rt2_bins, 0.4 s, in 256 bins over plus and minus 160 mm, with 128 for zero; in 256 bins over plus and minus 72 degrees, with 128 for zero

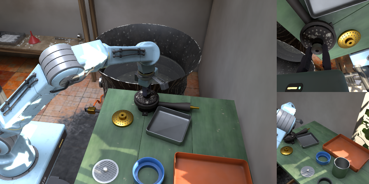R 548 278 98, 0 0 -100, -34 -94 0, 28. Camera 613 -446 759, -10 74 -67, 99 13 0

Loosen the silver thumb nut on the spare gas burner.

0 135 128 128 128 127 190 255
